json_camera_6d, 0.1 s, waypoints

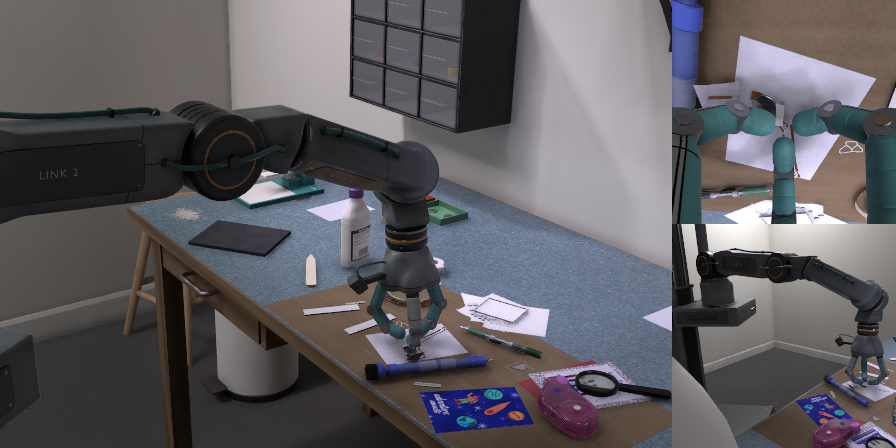R 110 170 1319, 6 94 33, -8 -32 94, 15, tips 0 -16 132, 13 8 133, -13 8 133. Camera 651, 1 -93 -37
{"arm": {"position": [0.110, 0.170, 1.319], "rotation": [-0.995, 0.084, -0.051, -0.075, -0.321, 0.944], "gripper": 0.015, "thumb": [0.000, -0.016, 0.132], "index": [0.013, 0.008, 0.133], "middle": [-0.013, 0.008, 0.133]}}

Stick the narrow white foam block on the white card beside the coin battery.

{"arm": {"position": [0.104, 0.167, 1.325], "rotation": [-0.996, 0.057, -0.064, -0.081, -0.369, 0.926], "gripper": 0.016, "thumb": [0.000, -0.016, 0.132], "index": [0.013, 0.008, 0.132], "middle": [-0.013, 0.007, 0.132]}}
